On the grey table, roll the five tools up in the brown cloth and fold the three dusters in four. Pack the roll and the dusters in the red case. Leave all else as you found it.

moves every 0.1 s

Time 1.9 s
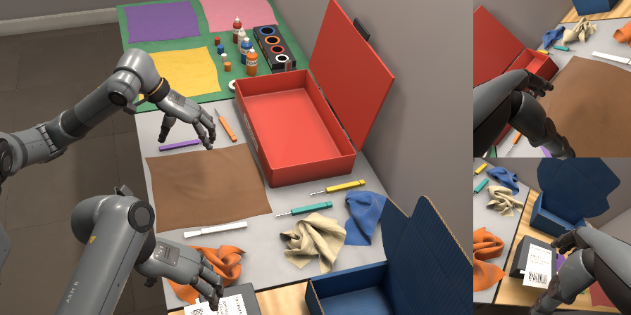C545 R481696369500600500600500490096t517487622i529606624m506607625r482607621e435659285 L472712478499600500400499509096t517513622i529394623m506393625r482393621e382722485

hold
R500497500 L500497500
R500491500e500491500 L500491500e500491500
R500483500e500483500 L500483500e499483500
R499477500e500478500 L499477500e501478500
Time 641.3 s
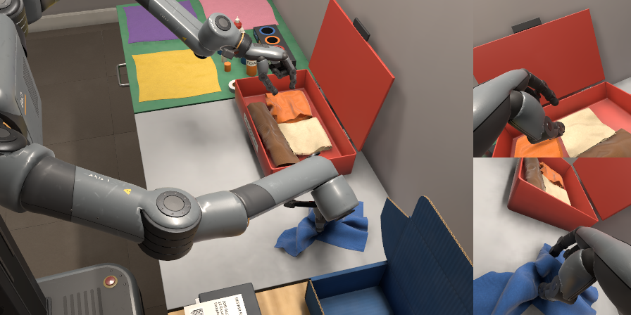C545 R554735436500600499524501597023t517518623i526572624m506544569r487541561e478657374 L533700517537588471408531477017t517476624i526431625m506456575r487459567e415634557

Rr500501500
Ri500500501m500500502r500500502
R499501500m500500503
Rm500500503r500499502
R500502500i500499500m500500502r500500502
R500502500t500501500m500500502r500500502
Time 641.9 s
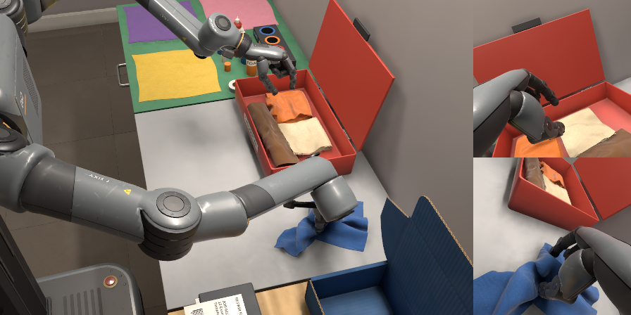C545 R554736436500600499524501597022t517519623i526572625m506544572r487541564e478657374 L533700517537588471408531477017t517476624i526431625m506456575r487459567e415634557

R500502500
R500502500r500500501
R500502500m500500501
Rr500500501
hold
R500503500
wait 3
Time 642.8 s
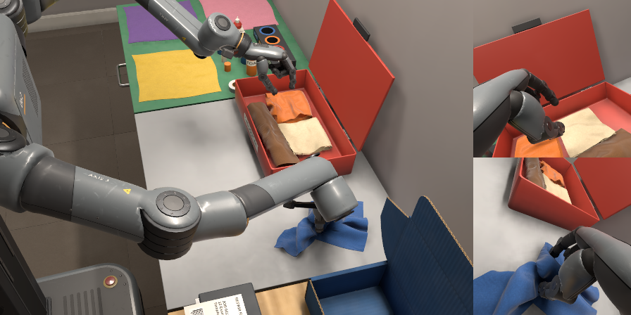C545 R554736436500600499524501597022t517519623i526571625m506544573r487541566e478657374 L533700517537588471408531477017t517476624i526431625m506456575r487459567e415634557

R499502499
R496502499
R492502498500499500500
R488502497i500499500
R484502496500499500500
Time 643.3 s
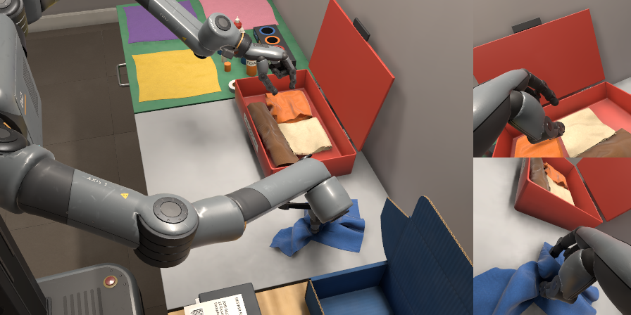C545 R550736435500600499523501597021t517520623i526571625m506544573r487541566e477656370 L533700518537588470408531477017t517476624i526431625m506456575r487459567e415634557

R480502495
R478503495501499500500
R478503495501498500500
R478503496
R478503496500499501500
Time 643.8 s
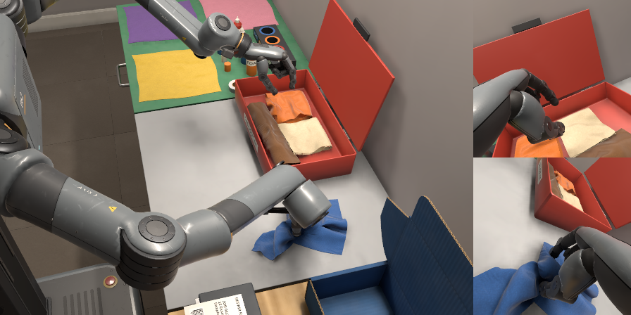C545 R539736433501600499520501598020t516520623i526571625m506544573r487541566e473654359 L533700517537588470408531477017t517476624i526431625m506456575r487459567e415634557

R477503496500498501500
R477503496
R477503496
R478503496500499501500
R478503496500498501500
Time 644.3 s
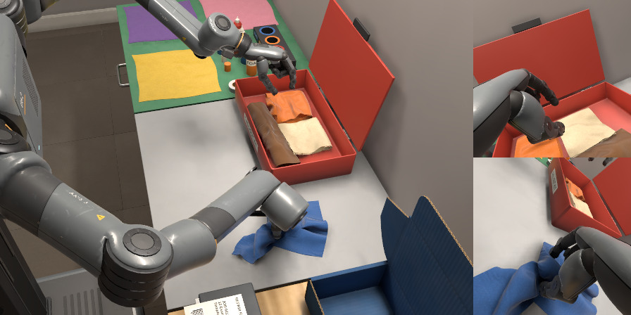C545 R527736431500600499518501598020t516520623i526571625m506544573r487541566e469651351 L533700517537588470408531477017t517476624i526431625m506456575r487459567e415634557

R477503497
R477503497501498500500
R477503496501497500500t501500500
R477503497500497501500
R477503498500497501500
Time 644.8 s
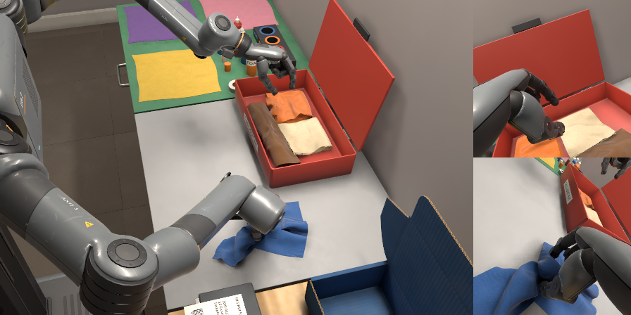C545 R516736430501600499513501599020t516521623i526571625m506544573r487541566e465648345 L533700517537588470408531477017t517476624i526431625m506456575r487459567e415634557

R478503499500497501500
R478503499500497501500
R477503500501497500500
R477503500501497500500
R477503500500497501500
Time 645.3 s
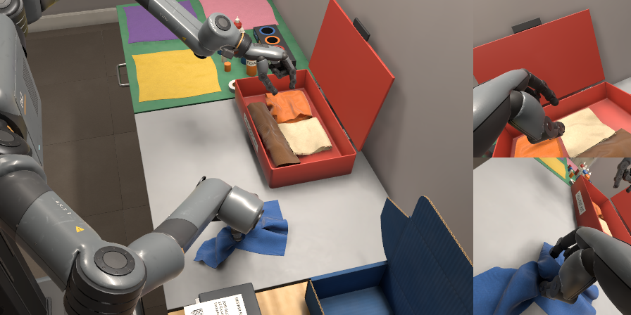C545 R504736430501600499508501600020t516521623i526570625m506544573r487541566e461646340 L533700517537588470408531477017t517476624i526431625m506456575r487459567e415634557

R477503500500496501500
R477503501500497501500
R477503502500497501500
R477502502501497501500
R478502503501497500500
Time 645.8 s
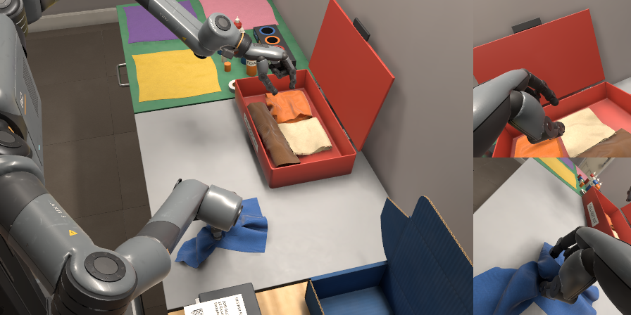C545 R492736430500600499501501600020t516521623i526570625m506544573r487541566e459645337 L533700517537588470408531477017t517476624i526431625m506456575r487459567e415634557

R479503504500497500500
R481503504500498501500
R485502503500498501500
R490502502
R494503501
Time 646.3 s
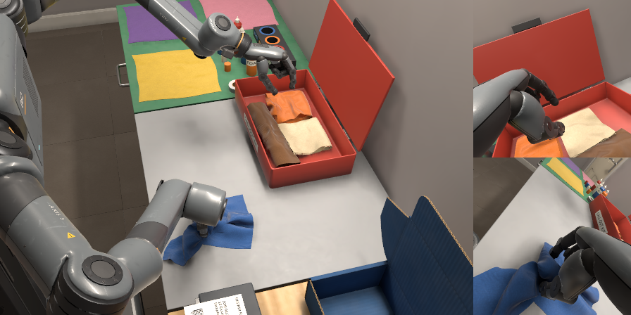C545 R485736432501600498498502600020t516520623i526570625m506544573r487541566e457646336 L533700517537588471408531477017t517476624i526431625m506456575r487459567e415634557

hold
hold
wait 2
R499501499t501504500i500496499 L498500499501501501500t500502500i500498500
R499499499t501508499i499492498m500500497r500500498 L496500497501503501500
R499496500501500500500t501510499i499491498r500500497 L493498494502506501500
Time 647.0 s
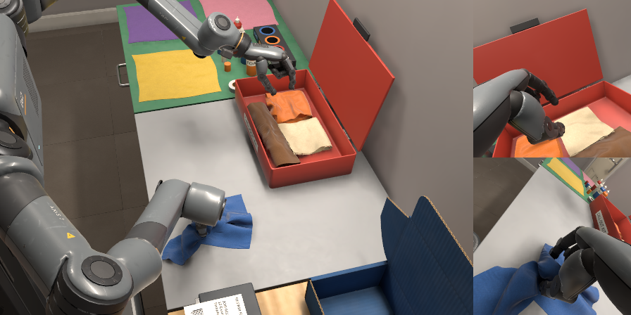C545 R484736432500600498498502600015t517523623i525566624m506544573r487541565e457645336 L532700517536589471407531479018t517478624i526429625m506456575r487459567e415633557

R500493500m500500497 L489498491503508501500
R500490500m500500497r500500497 L486498488504510501500
R500489500t500500501i500500501m500500497r500500497 L484499486504512502500
R502490499t500498501i500502501m500500497 L485499485505513502500
R503490499501500500500i500501501m500500499r500501499 L487499485505513501500
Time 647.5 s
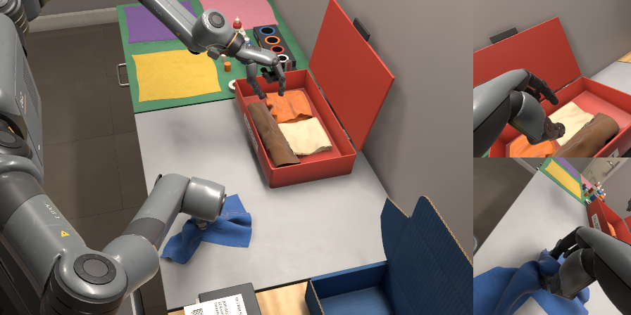C545 R485731432500600499498501600008t517529623i525562624m506544568r487541560e456643335 L525700510528592471404529500019t517478624i526429625m506456575r487459567e413628558

R503490499502501500500m500500501r500501501 L488500484504513501500
R505489498503501500500m500500503r500500502 L488500484504513501500
R506490497503501500500m500500503r500499503 L488501484504513500500
R507491496503501500500m500500503 L489501483503513499500
R508493496503501500500i500501500r500500502 L490503483503512500500
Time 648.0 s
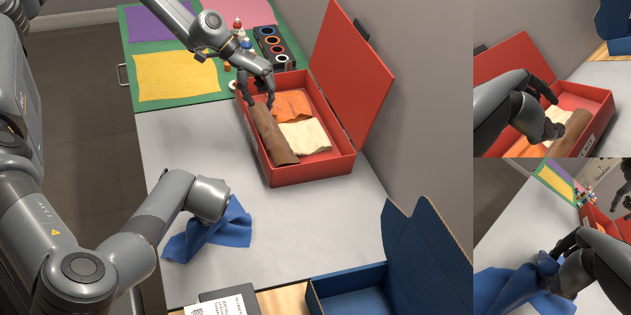C545 R488725431501600504499496600009t517528623i525562624m506544571r487540563e454639333 L518700501521594472408528526019t517478624i526429625m506456575r487459567e413626557

R509494496503502500500m500500502 L491503482503513500500
R509496497t500499500r500500502 L491503481503513499500
R509497496502501501500 L491504482504512499500
R509498496502501500500m500500501 L492504481504513499500
R510498496502501500500 L492504480503513500500
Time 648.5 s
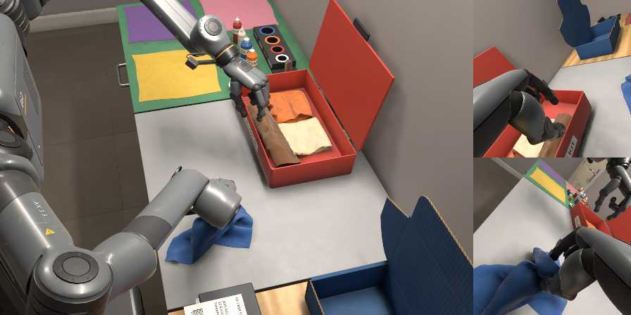C545 R493723429500600509502491600010t517527623i525563624m506544573r487541565e453638333 L513702491516596475417526550019t517478624i526429625m506456575r487459567e417626555

R512498496502501500500 L492505480503513500500
R512499496502501500500 L494505479504513499500
R512499495502501500500 L494505479504512499500
R512499495502501500500 L494505478503513499500
R512499496502501500500m500500501 L494506476502513499500
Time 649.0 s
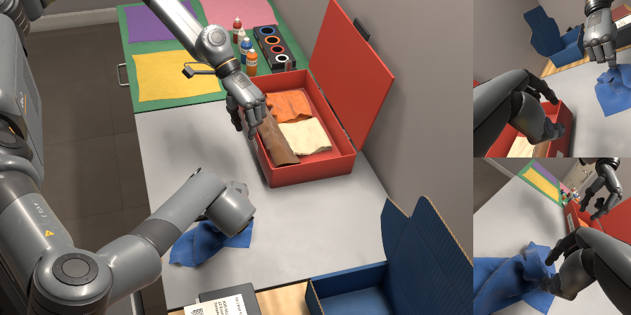C545 R499722427501599513504487599010t517527623i525563624m506544573r487541565e453639333 L510705479511597478433523570019t517478624i526429625m506456575r487459567e423627551

R513499497503501500500t500495501i501507501m500500502r500500502 L494507474502513499500
R511499497 L495508473502512499500
R506499498t500496500r500500501 L497505483501507499500
R502500499
hold
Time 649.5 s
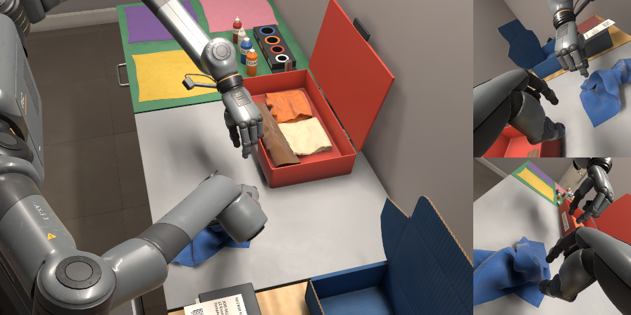C545 R504722425501599515505485599018t517522624i526570625m506544575r487540567e454640333 L508708469509597479445522581019t517478624i526429625m506456575r487459567e428629547

L499500501500500500500
R500500500 L500500498
R502500500501500500500 L500501496
R503500500502501500500 L498503493
R504500500502501500500 L496504489500501499500
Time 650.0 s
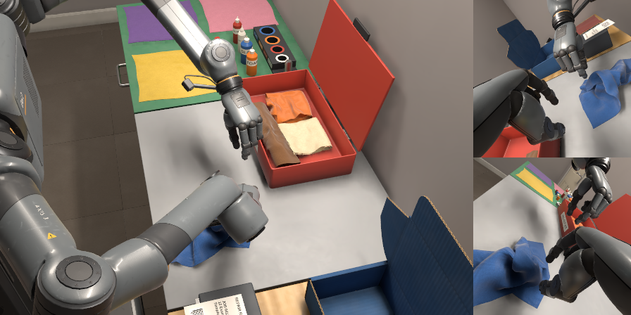C545 R505722426501599517505483598018t517522623i526570625m506544575r487540567e454641333 L507709467509597479445522581019t517478624i526429625m506456575r487459567e429629546

R506501500503501499500 L496506486501501499500
R507502501503502499500 L496508484501501499500
R507503501504502500500 L496510483501501499500
R506503500504502500500 L496511484501501499500
R504504500504502500500 L497512485501501499500
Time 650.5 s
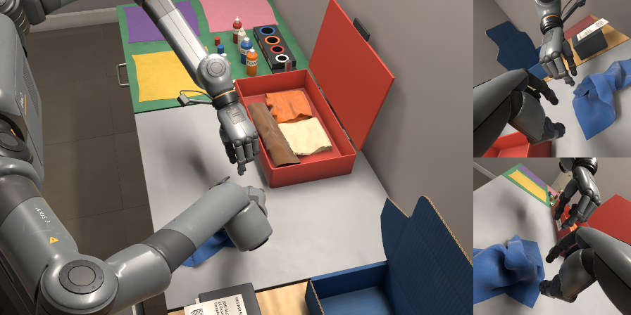C545 R508723426502597523508477597018t517522623i526570625m506544575r487540567e454643333 L505713459510598481447522582019t517478624i526429625m506456575r487459567e432632542

R503505500504502499500 L497514487501501499500
R502506500504502499500 L498516489
R501508499503501500500 L499517491
R500510499502500500500 L499518493501499500500
R499511500502500500500 L500518495501498500500
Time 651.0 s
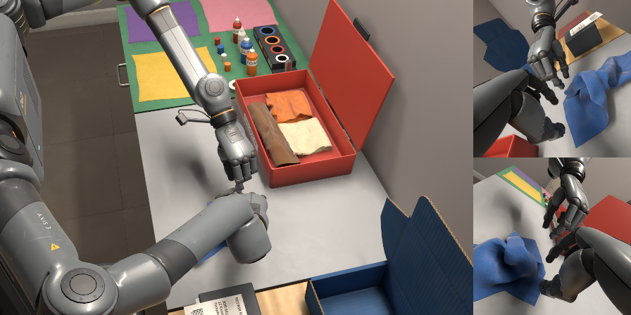C545 R509727426503596529510471595018t517522623i526570625m506544575r487540567e453647333 L504722453511598482448521583019t517478624i526429625m506456575r487459567e436638539

R500511500 L500519497500497499500
R499511500501500500500 L499519497500496499500
R500509500 L500518499500497500500
R500508500 L500516500
R500505500 L500512499
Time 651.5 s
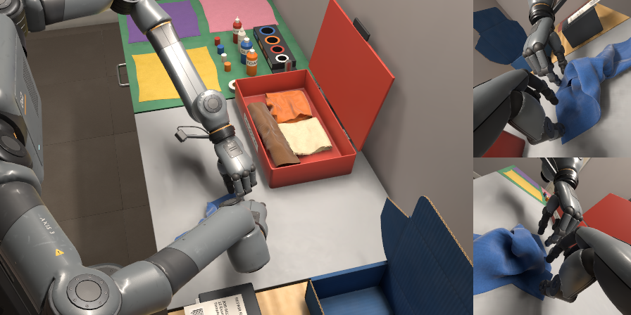C545 R509733426503595530510469595018t517522623i526570625m506544575r487540567e453652334 L504732452512598483444521580019t517478624i526429625m506456575r487459567e436646537

R500503500 L500507500
R500502500 L500503500
L499501500
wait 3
Lt500501500
R500500501 L500501500
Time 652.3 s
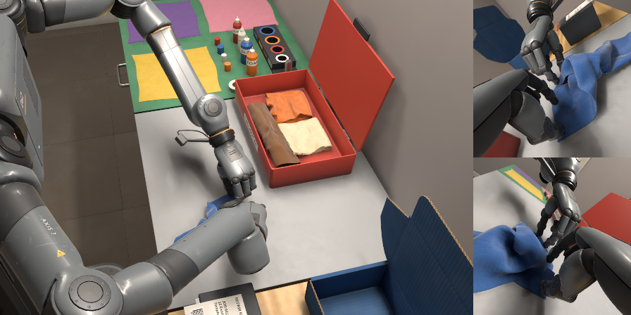C545 R509734426503595530510469595018t517522623i526570625m506544575r487540567e454652334 L504734452512598483444521580019t517478624i526429625m506456575r487459567e436648537

R500501501
R500502500 L500502500
R500502500
hold
R500502501
hold
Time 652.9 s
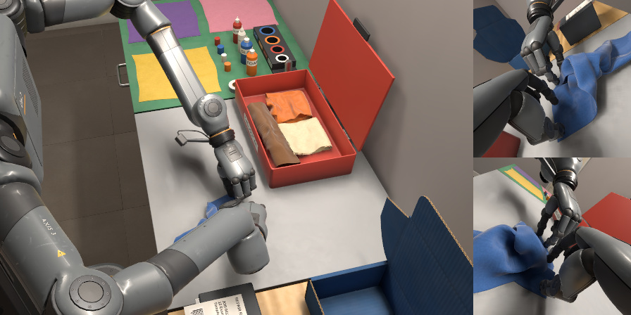C545 R509734427503595530510470595018t517523623i526570625m506544575r487540567e454653334 L504735452512598483444521580019t517478623i526429625m506456575r487459567e436648537

hold
Rt500499501 Lt500502500
R500502500
R501502499
R502502497
R503502495 L501502501
R503502494 Lt501502501
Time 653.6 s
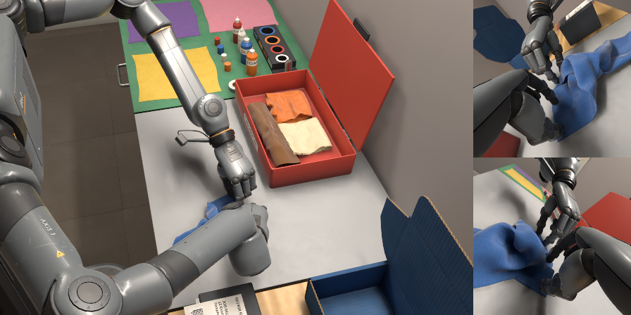C545 R510734425503595530511470595016t517525624i526570625m506544575r487540567e454653334 L504735452512598483444521580019t517478623i526429625m506456575r487459567e436648537

R503503493t499496500 L501502502
R504503493 Lt500502501
R504503493 L501502502
R504503493t499494501 L501502502t499503501
R503504493
